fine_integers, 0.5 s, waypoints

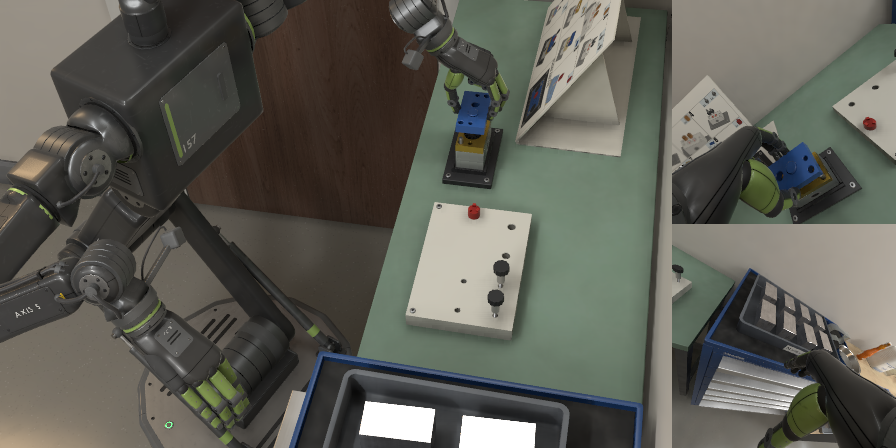R 401 -374 204, 0 0 -100, 100 0 0, 96, tips 15 -12 123, 21 106 124, 4 106 125, -13 107 122, -28 104 102. L 397 352 124, 0 0 -100, -94 -34 0, 44, tips 15 -19 124, 24 -78 126, 6 -77 125, -10 -42 56, -22 -41 51. Base. Camera 1031 -796 1302, -44 51 -74, 82 57 -10
40074,-37419,20363,-22203,-22204,10,9600,1497,-1204,12306,2111,10564,12424,396,10633,12532,-1254,10668,12163,-2815,10436,10223,39732,35189,12371,25693,-18043,36,4380,1506,-1869,12434,2384,-7751,12551,634,-7746,12523,-1045,-4205,5640,-2172,-4127,5096,0,0,0

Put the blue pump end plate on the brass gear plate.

40085,-37411,20360,-22202,-22202,1,9600,1492,-1200,12307,2112,10562,12425,393,10631,12533,-1256,10666,12164,-2816,10434,10224,39748,35208,9756,25662,-18031,13,2882,1812,-5386,11322,2206,-5972,12172,558,-5859,11973,-1068,-4226,5625,-2111,-4093,5106,-4,1,-2
